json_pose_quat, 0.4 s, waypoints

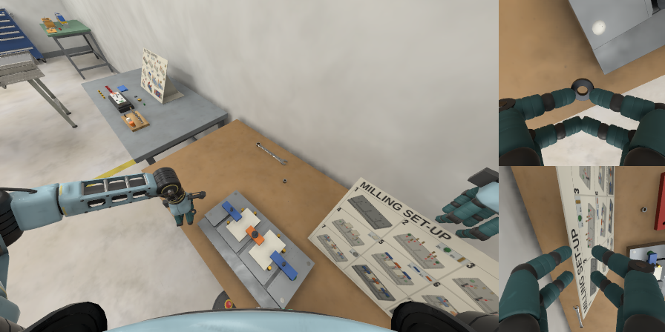R 271 -448 319, 0 0 -100, -57 82 0, 22, tips 19 -19 131, 19 19 131, -19 19 131, -19 -19 131. L 406 239 50, 1 0 -100, -97 -24 -1, 13, tips 19 15 108, 19 -14 108, -19 -6 108, -19 6 108. Base. Head 0 50. Camera 129 -1 669, 65 0 -76, 0 -100 0
{"right": {"position": [0.271, -0.448, 0.319], "rotation": [0.002, 0.298, -0.954, -0.001], "gripper": 0.022, "thumb": [0.019, -0.019, 0.131], "index": [0.019, 0.019, 0.131], "middle": [-0.019, 0.019, 0.131], "ring": [-0.019, -0.019, 0.131]}, "left": {"position": [0.406, 0.239, 0.050], "rotation": [0.001, -0.788, 0.616, -0.003], "gripper": 0.013, "thumb": [0.019, 0.015, 0.108], "index": [0.019, -0.014, 0.108], "middle": [-0.019, -0.006, 0.108], "ring": [-0.019, 0.006, 0.108]}, "base": [0.000, 0.000, 0.000], "head": [-0.001, 0.868]}

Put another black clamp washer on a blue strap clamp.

{"left": {"position": [0.409, 0.154, 0.094], "rotation": [0.000, -0.788, 0.616, -0.002], "gripper": 0.000, "thumb": [0.019, 0.012, 0.106], "index": [0.019, -0.010, 0.105], "middle": [-0.019, -0.002, 0.105], "ring": [-0.019, 0.002, 0.105]}}
